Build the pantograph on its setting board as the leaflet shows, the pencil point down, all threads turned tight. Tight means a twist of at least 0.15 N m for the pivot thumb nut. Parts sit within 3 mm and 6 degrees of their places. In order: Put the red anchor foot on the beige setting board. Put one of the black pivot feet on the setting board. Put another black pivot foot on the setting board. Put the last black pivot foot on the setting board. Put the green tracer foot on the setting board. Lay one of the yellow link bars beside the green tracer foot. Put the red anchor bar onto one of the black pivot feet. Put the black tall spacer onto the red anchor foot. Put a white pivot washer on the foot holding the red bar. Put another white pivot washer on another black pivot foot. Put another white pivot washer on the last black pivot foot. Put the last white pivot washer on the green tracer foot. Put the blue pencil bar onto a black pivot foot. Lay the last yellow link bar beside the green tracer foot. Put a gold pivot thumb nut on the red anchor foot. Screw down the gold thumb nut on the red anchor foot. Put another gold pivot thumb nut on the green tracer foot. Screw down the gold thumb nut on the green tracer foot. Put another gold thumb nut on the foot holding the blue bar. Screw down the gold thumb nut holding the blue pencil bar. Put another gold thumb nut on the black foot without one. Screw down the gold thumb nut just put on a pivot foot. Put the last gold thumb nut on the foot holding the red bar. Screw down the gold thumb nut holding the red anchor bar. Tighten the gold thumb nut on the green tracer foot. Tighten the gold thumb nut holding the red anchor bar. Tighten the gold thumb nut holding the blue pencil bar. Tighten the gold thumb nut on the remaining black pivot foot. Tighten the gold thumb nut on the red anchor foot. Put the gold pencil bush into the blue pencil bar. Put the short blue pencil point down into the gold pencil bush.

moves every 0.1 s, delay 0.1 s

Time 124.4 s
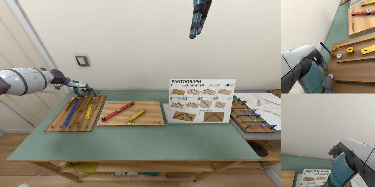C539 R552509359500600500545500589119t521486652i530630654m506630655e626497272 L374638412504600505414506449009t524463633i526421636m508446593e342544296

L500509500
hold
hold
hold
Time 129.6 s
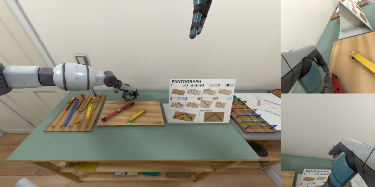C539 R552509359500600500545500589119t521486652i530630654m506630655e626497272 L481628387506600497414504449004t524460633i527427635m509445584e363540321

L500505499
hold
hold
hold
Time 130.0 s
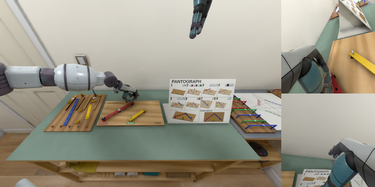C539 R552509359500600500545500589119t521486652i530630654m506630655e626497272 L481629387506600496414503448004t524460633i527427635m509445584e363540321

L501500501
hold
hold
L501501501
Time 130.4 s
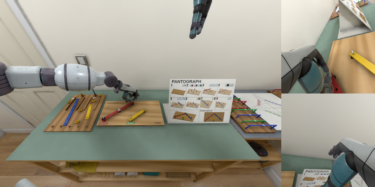C539 R552509359500600500545500589119t521486652i530630654m506630655e626497272 L481629387506600496414503448004t524460633i527427635m509445584e363540321

L501502501
L501503501500500501500
L500503500
hold
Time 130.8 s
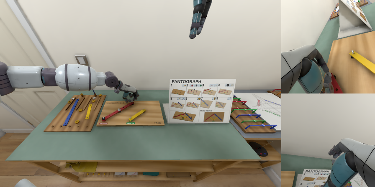C539 R552509359500600500545500589119t521486652i530630654m506630655e626497272 L481630387505600496414502448004t524460633i527427635m509445584e364540322

hold
L500499500
hold
hold
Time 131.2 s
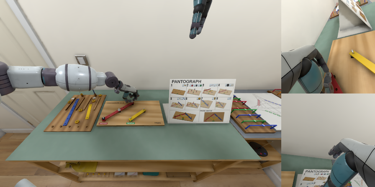C539 R552509359500600500545500589119t521486652i530630654m506630655e626497272 L481630387505600496414502448004t524460633i527427635m509445584e364540322

L500505500
L500509500
L500511500
L500508500e502498502
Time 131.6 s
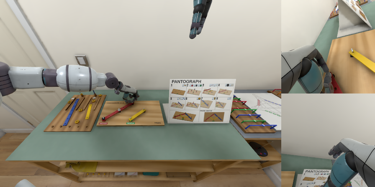C539 R552509359500600500545500589119t521486652i530630654m506630655e626497272 L481632387505600496414502448004t524460633i527427635m509445584e364541322

Le501498501
hold
hold
hold
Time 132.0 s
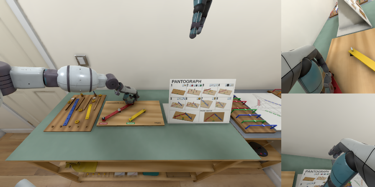C539 R552509359500600500545500589119t521486652i530630654m506630655e626497272 L481633387505600496414502448004t524460633i527427635m509445584e365541323

L500501500
hold
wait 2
L499500499
hold
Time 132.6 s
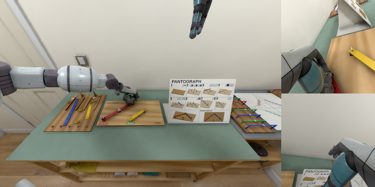C539 R552509359500600500545500589119t521486652i530630654m506630655e626497272 L481633387505600496414502448004t524460633i527427635m509445584e365541323

hold
L500501500
hold
Lt500498500i500501500
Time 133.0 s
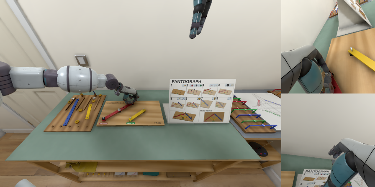C539 R552509359500600500545500589119t521486652i530630654m506630655e626497272 L481634387505600496414502448004t524460633i527427635m509445584e364541322

L500500500500499500500t500500501i500501500
Lt500501500i500499500
L500500500500500500500
Lt500502500i500498500
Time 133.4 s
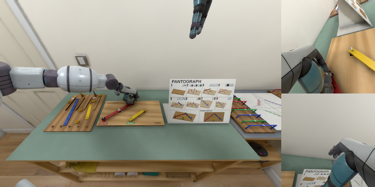C539 R552509359500600500545500589119t521486652i530630654m506630655e626497272 L481634387505600496415502448004t524461634i527427635m509445584e364541322

Lt500504500i499494500m500500504
L500492500t500503500m500501506
L499478500t500501500m500501506
L494462501501496500500m500500504
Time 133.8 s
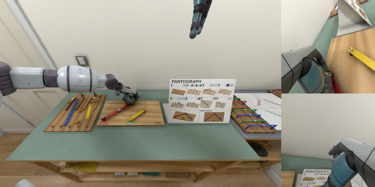C539 R552509359500600500545500589119t521486652i530630654m506630655e626497272 L481632387505600496415502448010t524464634i526422635m509446589e364540322

L485450503501491500500m500500503e483484483
L470449505501481500500
L454457508501472500500
L441475510501464501500
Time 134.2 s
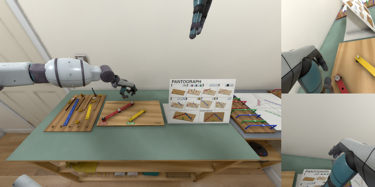C539 R552509359500600500545500589119t521486652i530630654m506630655e626498272 L473614389506600498425503434010t524463634i526421635m509446592e354536312

L435487513501460501500
L434496513501458501500
L433500513501458501500
L434500513501458502500
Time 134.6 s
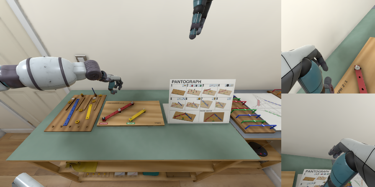C539 R552509359500600500545500589119t521486652i530630654m506630655e627498272 L448609393506600502470504405010t524463634i526421635m509446593e344539298

L434500513500458502500
L434501513500458502500
L433503513499458502500e498498499
L435509513499458502500
